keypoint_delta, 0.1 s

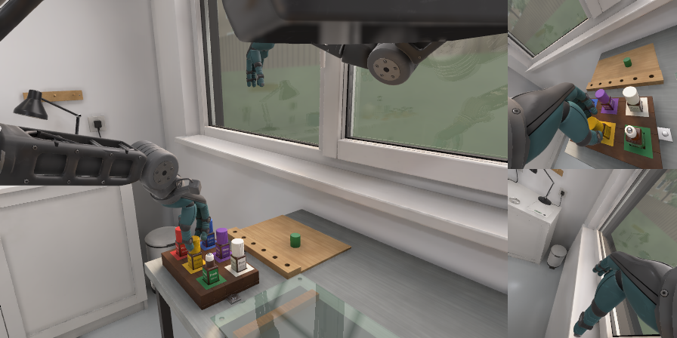R 6 11 1035, 0 100 0, -27 0 96, 96, tips 15 -12 123, 21 106 124, 4 106 125, -13 107 122. L -139 334 648, 1 100 0, -29 0 -96, 34, tips 15 -22 124, 24 -71 125, 6 -71 126, -10 -40 66. Camera 432, -1 27 96, 100 3 0

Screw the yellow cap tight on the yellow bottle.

R500500500500500500500500500 L501501501524500504473500497t500500500i500499500m500499500r500500500
